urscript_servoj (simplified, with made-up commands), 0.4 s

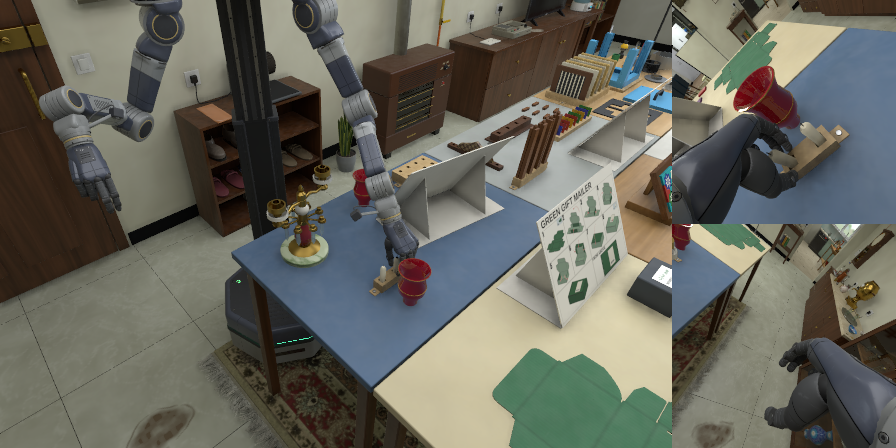R joints 74 32 -47 99 49 -90 -35, 435 -388 307, 1 1 -100, 93 38 1, 60, tips 15 9 124, 24 84 125, 6 84 125, -10 40 66, -21 39 59. L joints 44 30 -61 47 5 -35 39, 548 322 45, 0 0 -100, -92 -38 0, 26, tips 15 -26 125, 24 -67 125, 6 -67 125, -10 -40 66, -22 -39 59. Torso joints 786. Base. Camera 1386 -27 917, -76 16 -63, 20 98 0
right: servoj([1.2953, 0.5631, -0.8227, 1.7276, 0.8593, -1.5624, -0.6023])
right: rq_move(95)
right: set_thumb([0.015, 0.009, 0.124])
right: set_index([0.024, 0.084, 0.125])
right: set_middle([0.006, 0.084, 0.125])
right: set_ring([-0.010, 0.040, 0.066])
right: set_little([-0.021, 0.039, 0.059])
left: servoj([0.7660, 0.5226, -1.0563, 0.8290, 0.0898, -0.6034, 0.6773])
left: rq_move(186)
left: set_thumb([0.015, -0.026, 0.125])
left: set_index([0.024, -0.067, 0.125])
left: set_middle([0.006, -0.067, 0.125])
left: set_ring([-0.010, -0.040, 0.066])
left: set_little([-0.022, -0.039, 0.059])
set_torso([0.786])
set_base([0.000, 0.000, 0.0000])

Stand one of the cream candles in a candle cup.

right: set_index([0.023, 0.084, 0.125])
right: set_middle([0.006, 0.085, 0.125])
right: set_ring([-0.010, 0.041, 0.065])
left: servoj([0.7636, 0.5229, -1.0539, 0.8334, 0.0861, -0.6089, 0.6813])
left: rq_move(222)
left: set_thumb([0.015, -0.032, 0.125])
left: set_index([0.024, -0.061, 0.125])
left: set_middle([0.006, -0.062, 0.125])
left: set_ring([-0.010, -0.040, 0.067])
left: set_little([-0.021, -0.039, 0.059])
